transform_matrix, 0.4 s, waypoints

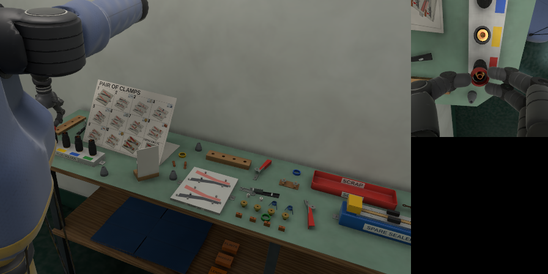R 696 -23 102, 2 0 -100, -86 52 -2, 23, tips 0 -25 159, 15 22 160, -15 20 160. Base. Camera -735 -443 863, 85 -16 -49, -16 -99 6
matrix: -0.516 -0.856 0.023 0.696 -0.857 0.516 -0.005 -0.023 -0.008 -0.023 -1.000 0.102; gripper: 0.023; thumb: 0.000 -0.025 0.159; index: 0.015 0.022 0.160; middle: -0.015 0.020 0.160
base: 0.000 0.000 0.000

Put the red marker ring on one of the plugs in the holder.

matrix: -0.516 -0.855 -0.046 0.695 -0.856 0.515 0.037 -0.022 -0.008 0.058 -0.998 0.098; gripper: 0.008; thumb: 0.000 -0.023 0.158; index: 0.015 0.017 0.158; middle: -0.015 0.019 0.159
base: 0.000 0.000 0.001
